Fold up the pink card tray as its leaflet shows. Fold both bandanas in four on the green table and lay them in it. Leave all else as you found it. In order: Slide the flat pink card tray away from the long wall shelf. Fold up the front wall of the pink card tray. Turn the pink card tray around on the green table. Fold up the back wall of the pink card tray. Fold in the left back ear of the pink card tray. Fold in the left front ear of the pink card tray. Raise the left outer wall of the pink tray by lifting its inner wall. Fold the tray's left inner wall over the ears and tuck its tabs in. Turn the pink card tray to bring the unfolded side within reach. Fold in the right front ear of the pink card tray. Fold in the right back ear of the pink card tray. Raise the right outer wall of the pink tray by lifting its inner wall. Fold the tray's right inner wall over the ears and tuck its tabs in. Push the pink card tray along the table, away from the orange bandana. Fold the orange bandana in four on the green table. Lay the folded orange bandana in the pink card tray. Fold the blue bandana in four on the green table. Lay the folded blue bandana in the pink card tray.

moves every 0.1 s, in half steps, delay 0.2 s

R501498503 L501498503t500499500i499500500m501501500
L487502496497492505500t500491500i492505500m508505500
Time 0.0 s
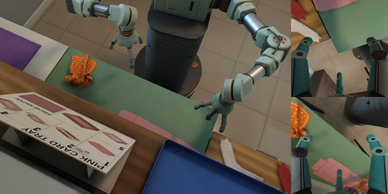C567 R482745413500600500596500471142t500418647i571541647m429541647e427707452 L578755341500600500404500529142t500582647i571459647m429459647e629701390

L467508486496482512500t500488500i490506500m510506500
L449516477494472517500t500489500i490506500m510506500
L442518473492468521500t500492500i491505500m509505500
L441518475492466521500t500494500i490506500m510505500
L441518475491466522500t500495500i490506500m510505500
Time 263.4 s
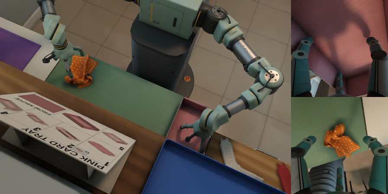C567 R411761406500600500479500598130t500427647i563537647m437536646e396700475 L566792325500600500410500543142t500582647i571459647m429459647e625718362

hold
hold
L499496502
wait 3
R501498503500502500500t500504500i497498500m504498500 L497486505t500496500i497502500m504502500
R499498502500506500500t500512500i490494500m511494500 L495472506t500488500i490506500m510506500
R498498499500508500500i490494500m511494500 L491448509m510506500
R495498497500508500500t500509500i490494500m511494500 L489430508t500490499i491505499m509506499
R496498496500506500500t500505500i490494500m511494500 L492418507t500493499i492505499m509506499
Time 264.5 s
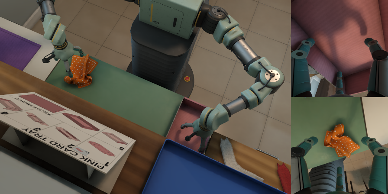C567 R411761406500600500481500598116t500434647i558534647m443533646e396700475 L565789326500600500410500543133t500575647i564463648m436463647e624717362

R494498495500506500500t500504500i490494500m511494500 L493420505500498500500t500494500i491505500m510506500
R492498494500508500500t500505500i490494500m511494500 L496446504500490500500t500494500i490506500m511506500
R490498493500508500500t500507500i490494500m510494500 L493474505500480500500t500494500i490506500m511506500
R488498492500508500500t500509500i490494500m510494500 L488492510500474500500t500493500i490506500m511506500
R487498489499508502500t500509500i491495500m504497500 L481498515500474500500t500492500i490506500m511506500
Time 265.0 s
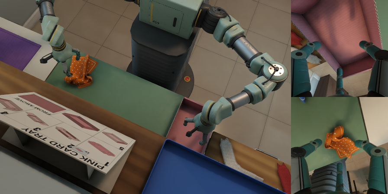C567 R409761405500600501487499599087t500443647i544525647m459524646e396700474 L563774327500600500408500540104t500563647i551470647m450472646e624710363

R487498489499508502500t500508500i496497500m504497500 L472498520500474500500t500492500i490506500m511506500
R487498489500506500500t500511500i496498500 L465498525500474500500t500491500i490506500m510506500
R486500488498506499500t500503499i495497499m505497499 L459498529500472500500t500491500i490506500m510506500
R486500488498506499500t500511498i483491496m516491496 L454498533500472500500t500491500i489506500m510506500
R484500487500508500500t500502500i499499500m501500500 L448498537500474500500t500488500i491505500m504502500
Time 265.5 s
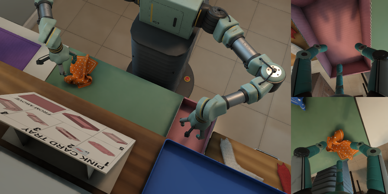C567 R406761402500600501493499600065t500457647i534520647m466519647e396700472 L557774331500600500402500520073t500551647i537479647m465480646e621710362

R484498487500508500500t500512498i490494497m510494497 L442498540500474500500t500488500i495503500m504502500
R484498487500508500500t500500501i508504502m492505502 L436500542500474500500t500488500i497502500
R484498487499508502500 L433498545499474502500t500498500i496502499m504502500
R485498486499506502500i508505502 L428498549499474502500t500491497i486508495m515508495
R484498487499506502500m496502501 L425498552500472500500t500498500i499501500m501501500
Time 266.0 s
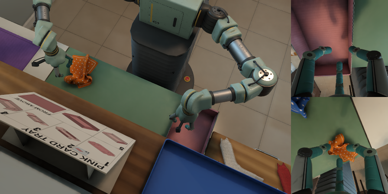C567 R402762398500600500499500600048t500465646i527515645m473516645e397701469 L544774339500600500400500499048t500535647i527484647m473484646e613710358

R486500488500506500500 L422498553500472500500t500489497i490506496m510506496
R486500488500508500500 L419498554500472500500t500499501i507496502m493496502
R487498487500508500500 L418500557500474500500t500500501
R488496487500508500500 L415500558500474500500
R487498489500508500500 L413498557499474502500
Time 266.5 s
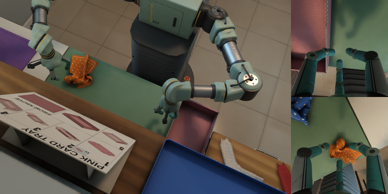C567 R398762395500600500504500600059t500462647i533519647m467519647e398701466 L526774350500600500403500477033t500528645i520488645m480488645e598711354

R489498490500508500500 L412498559501472503500
R489498490499508502500 L412498559501472503500
R491498491499506502500 L412498559500474500500
R493498492500506500500 L412498559500474500500
R494498495500506500500 L412498559500474500500
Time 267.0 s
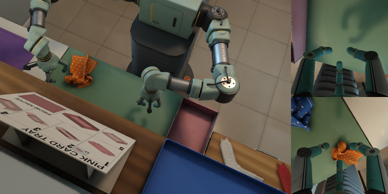C567 R395762392500600500511500599060t500462647i533519647m467519647e398701463 L506774363500600500410500457044t500530646i526485646m474485646e577713352

R496496496500508500500 L414500560499472502500
R497496496500508500500 L415500558499472502500
R501496498500508500500 L416498556499474502500
R503496499 L419498555500474500500
R503496499499504502500 L421498554500474500500
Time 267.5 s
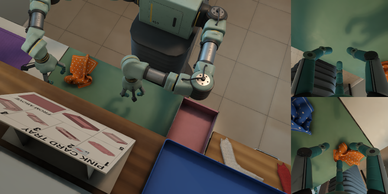C567 R393762391500600500516500599060t500462647i533519647m467519647e399701461 L485775376500600500421500439044t500530646i526485646m474485646e554715355

L425498552500474500500
L428498549499474502500
R504496502 L432498546499472502500
L436498544499472502500
L439498541501474503500
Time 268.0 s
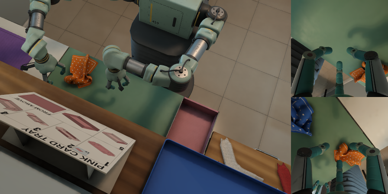C567 R393762390500600500519500598060t500462647i533519647m467519647e399702461 L466775387501600500435500424044t500530646i526485646m474485646e534716364

L445498539501474503500e442516545
L451498536499474502500
L457498532500474500500
L462496526500474500500
L469496522500472500500
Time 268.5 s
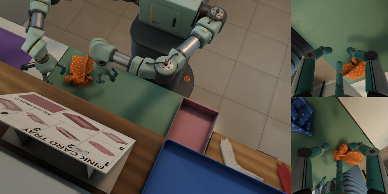C567 R393763390500600500519500598060t500462647i533519647m467519647e399702461 L453775396501600500453500412044t500530646i526485646m474485646e521718374

L475498519499472502500
L484498514499472502500
L491498509499476502500
L498498504500484500500
L501498503500492500500
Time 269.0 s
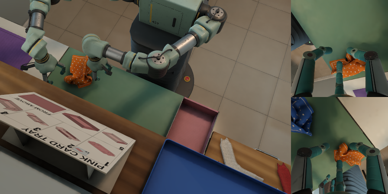C567 R393762390500600500518500598060t500462647i533519647m467519647e399702461 L446775400501600500475500403044t500530646i526485646m474485646e513719381

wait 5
R502498501 L504496500
hold
hold
R503496499
hold
hold
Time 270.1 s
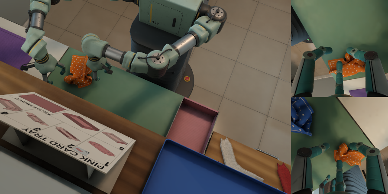C567 R393763390500600500519500598060t500462647i533519647m467519647e399702461 L445775400501600500479500402044t500530646i526485646m474485646e513719381

B500500499
B500500490
B500500473
B500500455
B500500444
B500500440
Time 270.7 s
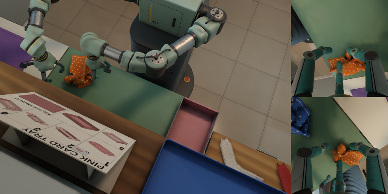C567 R390762395499600500522500598060t500462647i533519647m467519647e399702466 L443775403501600500475500403044t500530646i526485646m474485646e510719382

B500500443
B500500453
R505496498 B500500469
hold
hold
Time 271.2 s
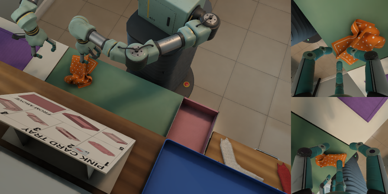C567 R376762429500600500543500590060t500462647i533519647m467519647e400702497 L430775426501600499455500411044t500530646i526485646m474485646e490719391

L503502499 B500500500
L501522507502508501500
L498544517502514501500
L498560517499514502500
L500564513
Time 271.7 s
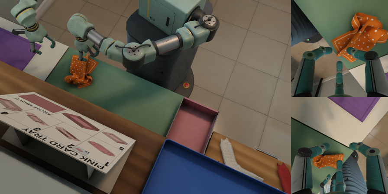C567 R376762431500600500544500590060t500462647i533519647m467519647e400702497 L429776427500600500453500412044t500530646i526485646m474485646e489720391

L502558505
L503548504502500501500
L504536502
L503524499
hold
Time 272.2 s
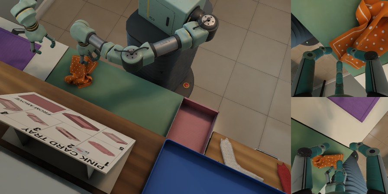C567 R376763431500600500544500590060t500462647i533519647m467519647e400702497 L428790430500600500447500415044t500530646i526485646m474485646e488729393

L503502499
hold
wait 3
L504500502
L504502502
L504504500
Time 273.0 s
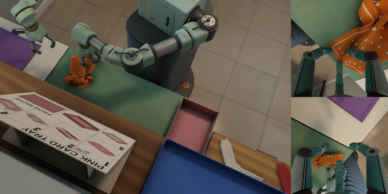C567 R376762431500600500544500590060t500462647i533519647m467519647e400702497 L428794430500600500448500415044t500530646i526485646m474485646e489732393

L503504499
L503504499
L502504501
L504504502
L504506500
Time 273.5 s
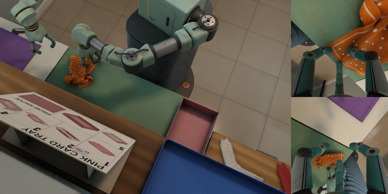C567 R376762431500600500544500590060t500462647i533519647m467519647e400702497 L428795430500600500448500415044t500530646i526485646m474485646e489732393

Lm499500501
Li500500501
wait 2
L503504499t500496501i496502501m503502501
Lt500496500i496502500
Lt500495500i496502500m504502500
L503504499t500494500i495502500m505502500
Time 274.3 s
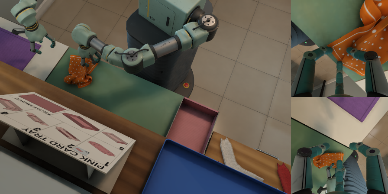C567 R376762431500600500544500590060t500462647i533519647m467519647e400702497 L428795430500600501448500415041t500529647i525486647m475486647e489733393

L504502500i496502500m504502500
Lt500495500i496502500m504502500
Lt500495500i496502500m504502500
Lt500495500i496502500m504502500
L504504500t500495500i496502500m503502500
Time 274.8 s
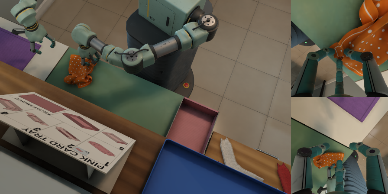C567 R376763431500600500544500590060t500462647i533519647m467519647e400702497 L428795430500600500448500415027t500521647i519489646m481489646e489733393

Lt500495500i496502500m503502500
Lt500495500i496502500m503502500
L504502500t500495500i496502500m503502500
Lt500496500i496502500m503502500
Lt500495500i496503500m503502500
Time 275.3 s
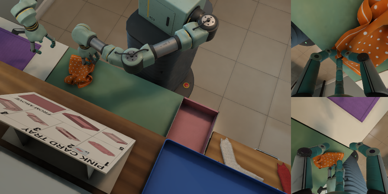C567 R376762431500600500544500590060t500462647i533519647m467519647e400702497 L428795430499600500448500415015t500514646i513492646m485491646e489733393

L504504500t500499500i496503500m504503500
Li496503500
Lt500501500i496503500m504503500
L504502500t500501500i495503500m500501500
Li495503500
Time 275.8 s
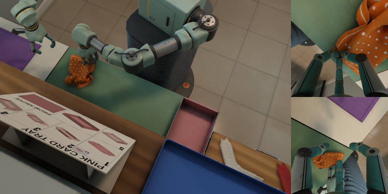C567 R376762431500600500544500590060t500462647i533519647m467519647e400702497 L428795430499600500448500415008t500512647i508495647m488493647e489732393

L503504499i494503500
Li494503500
L503504499t500494497i493504495m507504496
L503504499t500484491i482510485m519511488
Lt500475485i473516474m530516478
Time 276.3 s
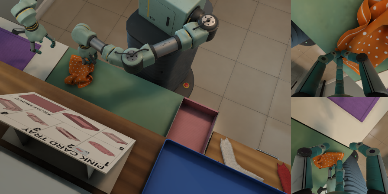C567 R376762431500600500544500590060t500462647i533519647m467519647e400702497 L428795430500600501448500415005t500513647i504498648m487493647e489732393

Lt500474484i470518472m531517476
Lm528515478
Li471518473
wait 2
L504504500
hold
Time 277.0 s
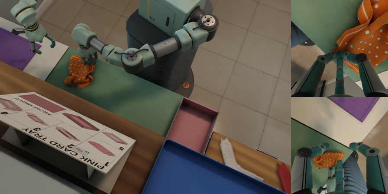C567 R376762431500600500544500590060t500462647i533519647m467519647e400702497 L428795430500600500448500415000t500510645i503497646m491496645e489732393

hold
hold
hold
L504502500
hold
hold
L504504500
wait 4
L504502500
hold
hold
L504496500
L504486500
L506476496
L510468494
L517460488
L521456486
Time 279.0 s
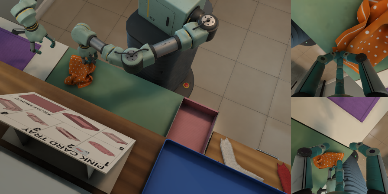C567 R376763431500600500544500590060t500462647i533519647m467519647e400702497 L428793429500600500448500415000t500509645i502496646m492497644e489731392

L518466491
hold
L504494500
hold
hold
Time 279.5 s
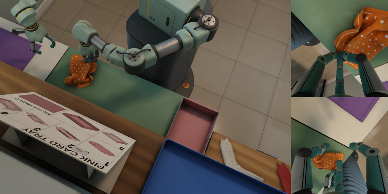C567 R376762431500600500544500590060t500462647i533519647m467519647e400702497 L431786427500600500448500415000t500509645i502496646m492497644e490726388

Rt500504500i496498500m504498500 L508490497
Rt500504499i495497499m505497499 L512484495
Rt500513497i485491495m516491495 L520480487500498500500
Rt500503499i496498499m504498499 L529478483
Rt500511497i488493496m513493496 L537476476
